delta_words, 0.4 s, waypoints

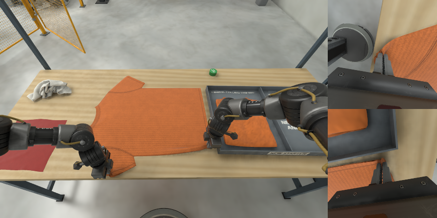R 237 780 370, 0 100 0, 1 0 -100, 4. L -266 781 237, 0 100 0, -1 0 100, 3. Base. Head 0 52. Camera 805, 0 79 62, 100 0 0

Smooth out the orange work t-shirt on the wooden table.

R up 1 near 43 tipaway 0 close 4 L up 1 near 42 tipaway 0 close 3 B500500500
